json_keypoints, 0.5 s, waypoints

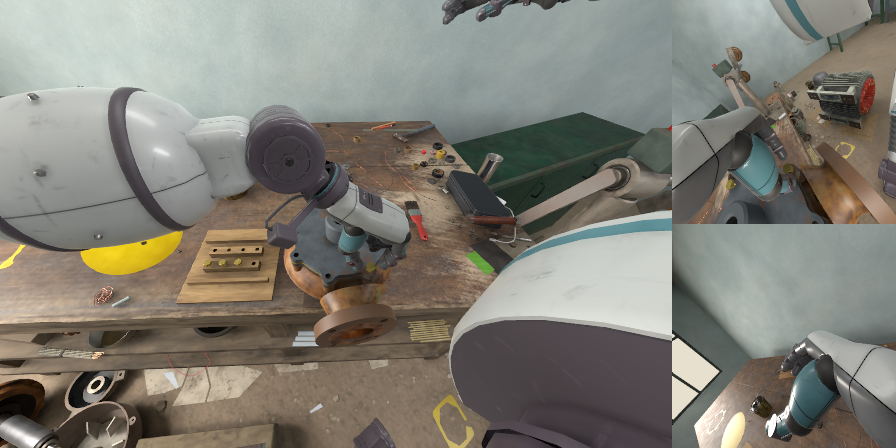R 547 -679 507, 31 87 -38, 94 -34 -2, 84, tips 21 6 153, 30 110 155, 6 110 155. L 335 -238 207, -1 -4 -100, 59 80 -4, 13, tips 22 -34 153, 23 -81 155, 9 -54 91. Base. Head -38 48. Camera 202 -49 556, 52 -42 -74, -62 -78 0
{"right": {"points": [509.7, -783.7, 552.6, 498.0, -661.4, 507.9, 595.6, -696.9, 505.9], "thumb": [21.0, 5.8, 153.2], "index": [30.2, 109.9, 155.0], "middle": [5.7, 110.2, 154.8]}, "left": {"points": [336.5, -233.3, 326.9, 345.3, -224.9, 206.4, 325.7, -251.4, 207.6], "thumb": [21.6, -34.0, 153.1], "index": [23.2, -81.2, 155.2], "middle": [8.9, -53.5, 90.5]}, "base": [0.0, 0.0, 0.000], "head": [-0.670, 0.837]}

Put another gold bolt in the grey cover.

{"right": {"points": [509.5, -783.7, 552.8, 498.0, -661.4, 508.0, 595.3, -696.9, 506.1], "thumb": [20.6, 5.7, 153.2], "index": [30.2, 110.1, 154.9], "middle": [5.5, 110.9, 154.8]}, "left": {"points": [357.1, -220.0, 382.7, 365.8, -211.8, 262.2, 346.5, -238.0, 263.4], "thumb": [21.9, -34.2, 153.2], "index": [22.6, -81.3, 154.4], "middle": [8.8, -54.2, 92.8]}, "base": [0.1, 0.0, 0.000]}
